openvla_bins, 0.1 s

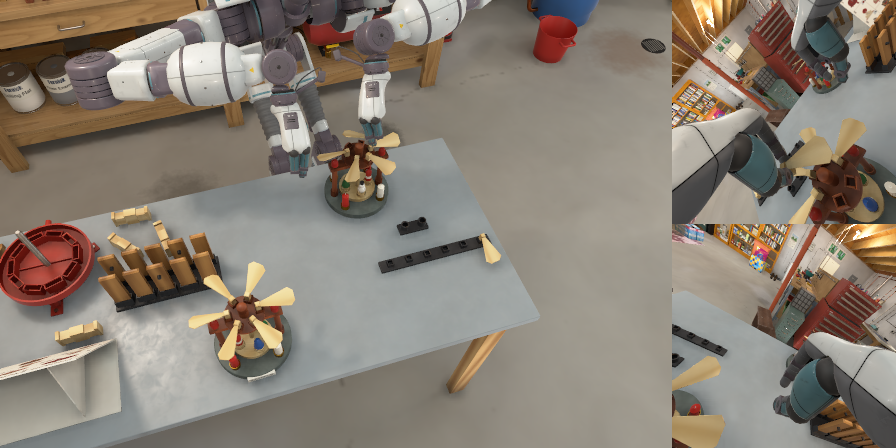R -92 -149 1331, 1 59 81, 15 80 -58, 7, tips 21 39 154, 23 78 155, 9 54 93. L 103 -233 1383, 18 60 78, 7 -80 60, 0, tips 22 -45 152, 25 -71 155, 8 -56 79. Base. Camera 1299, 0 -55 -83

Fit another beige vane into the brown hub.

128 128 128 128 128 128 14 128 128 128 128 128 128 128 128 128 118 122 132 128 139 144 0 128 128 128 128 128 128 128 128 128 128 128 128
